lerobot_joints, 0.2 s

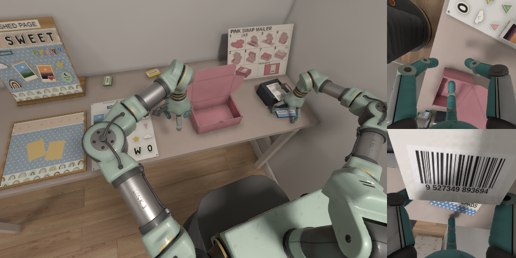R joints 106 64 -121 80 -106 89 -80, 495 -502 16, -1 0 -100, -40 -92 0, 110, tips 0 -63 147, 54 31 146, -54 32 146. L joints 107 22 -95 85 -112 113 73, 534 90 171, 0 0 -100, 68 73 0, 59, tips 0 38 146, 33 -19 146, -32 -19 147. Torso joints 264. Base. Camera 114 231 822, 47 -24 -85, -36 -93 7
{"right_j1.pos": 105.5, "right_j2.pos": 63.6, "right_j3.pos": -120.9, "right_j4.pos": 79.9, "right_j5.pos": -106.3, "right_j6.pos": 89.0, "right_j7.pos": -79.5, "right_grip.pos": 77, "right_thumb_x.pos": 0.0, "right_thumb_y.pos": -62.5, "right_thumb_z.pos": 146.7, "right_index_x.pos": 54.4, "right_index_y.pos": 31.4, "right_index_z.pos": 146.5, "right_middle_x.pos": -54.4, "right_middle_y.pos": 31.7, "right_middle_z.pos": 146.4, "left_j1.pos": 107.1, "left_j2.pos": 21.8, "left_j3.pos": -95.2, "left_j4.pos": 85.0, "left_j5.pos": -111.8, "left_j6.pos": 113.1, "left_j7.pos": 72.7, "left_grip.pos": 42, "left_thumb_x.pos": 0.0, "left_thumb_y.pos": 37.6, "left_thumb_z.pos": 146.1, "left_index_x.pos": 32.7, "left_index_y.pos": -18.7, "left_index_z.pos": 146.3, "left_middle_x.pos": -32.5, "left_middle_y.pos": -18.5, "left_middle_z.pos": 146.7, "t1.pos": 264.1, "forward.pos": 0.0, "left.pos": 0.0, "turn_left.pos": 0.0}

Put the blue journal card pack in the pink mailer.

{"right_j1.pos": 105.5, "right_j2.pos": 63.7, "right_j3.pos": -120.9, "right_j4.pos": 80.0, "right_j5.pos": -106.4, "right_j6.pos": 88.9, "right_j7.pos": -79.5, "right_grip.pos": 72, "right_thumb_x.pos": 0.0, "right_thumb_y.pos": -57.5, "right_thumb_z.pos": 146.7, "right_index_x.pos": 50.4, "right_index_y.pos": 29.4, "right_index_z.pos": 146.5, "right_middle_x.pos": -50.4, "right_middle_y.pos": 28.7, "right_middle_z.pos": 146.4, "left_j1.pos": 107.1, "left_j2.pos": 21.8, "left_j3.pos": -95.2, "left_j4.pos": 84.9, "left_j5.pos": -111.8, "left_j6.pos": 113.1, "left_j7.pos": 72.7, "left_grip.pos": 42, "left_thumb_x.pos": 0.0, "left_thumb_y.pos": 37.6, "left_thumb_z.pos": 146.1, "left_index_x.pos": 33.1, "left_index_y.pos": -18.8, "left_index_z.pos": 146.4, "left_middle_x.pos": -32.9, "left_middle_y.pos": -18.6, "left_middle_z.pos": 146.7, "t1.pos": 264.1, "forward.pos": 0.0, "left.pos": 0.0, "turn_left.pos": 0.0}
